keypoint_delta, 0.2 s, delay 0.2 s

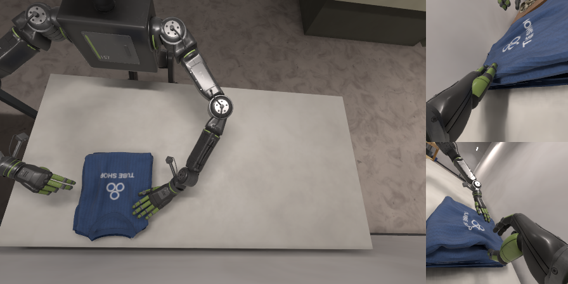R -470 803 84, 49 85 -19, 78 -52 -34, 41, tips 15 19 124, 24 74 125, 6 75 125, -10 40 66, -21 39 60. L -160 931 32, -24 96 -16, 80 29 52, 30, tips 56 -104 74, 26 -143 97, 4 -153 102, -18 -144 99, -40 -123 86. Base. Camera 1740, 9 95 31, 100 -10 0

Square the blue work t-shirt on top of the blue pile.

R495520492538485501527477521t500500500i500500500m500499500r500500500l499500500 L499501499499500500506503505t500499500i500500500m500501501r500497494l500500500 B500500500
